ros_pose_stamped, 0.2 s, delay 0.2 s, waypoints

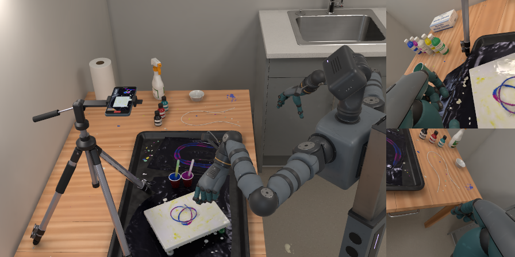R 400 -176 194, 0 0 -100, 100 0 0, 96, tips 15 -12 123, 21 106 124, 4 106 125, -13 107 122, -28 104 102. L 259 444 204, 0 0 -100, 7 -100 0, 25, tips 17 -19 106, 17 -74 108, 6 -43 74, -10 -40 66, -21 -39 60. Camera -521 1160 1273, 61 -52 -59, -67 -74 -4
right_pose: {position: {x: 0.3995, y: -0.1763, z: 0.1938}, orientation: {x: -0.707, y: -0.708, z: 0.001, w: 0.001}}
right_gripper: {position: 0.0960}
right_thumb: {thumb_x: 0.0149, thumb_y: -0.0120, thumb_z: 0.1231}
right_index: {index_x: 0.0211, index_y: 0.1056, index_z: 0.1242}
right_middle: {middle_x: 0.0039, middle_y: 0.1063, middle_z: 0.1253}
right_ring: {ring_x: -0.0125, ring_y: 0.1067, ring_z: 0.1216}
right_little: {little_x: -0.0282, little_y: 0.1044, little_z: 0.1022}
left_pose: {position: {x: 0.2591, y: 0.4442, z: 0.2042}, orientation: {x: -0.999, y: -0.033, z: -0.002, w: 0.001}}
left_gripper: {position: 0.0247}
left_thumb: {thumb_x: 0.0166, thumb_y: -0.0193, thumb_z: 0.1064}
left_index: {index_x: 0.0166, index_y: -0.0745, index_z: 0.1079}
left_middle: {middle_x: 0.0061, middle_y: -0.0434, middle_z: 0.0745}
left_ring: {ring_x: -0.0098, ring_y: -0.0400, ring_z: 0.0662}
left_little: {little_x: -0.0214, little_y: -0.0390, little_z: 0.0597}

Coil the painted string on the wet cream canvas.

right_pose: {position: {x: 0.3995, y: -0.1764, z: 0.1940}, orientation: {x: -0.707, y: -0.708, z: 0.000, w: 0.000}}
left_pose: {position: {x: 0.2459, y: 0.4446, z: 0.2125}, orientation: {x: -1.000, y: -0.030, z: 0.000, w: 0.000}}
left_thumb: {thumb_x: 0.0163, thumb_y: -0.0200, thumb_z: 0.1068}
left_middle: {middle_x: 0.0061, middle_y: -0.0439, middle_z: 0.0738}
left_ring: {ring_x: -0.0099, ring_y: -0.0400, ring_z: 0.0656}
left_little: {little_x: -0.0209, little_y: -0.0391, little_z: 0.0590}
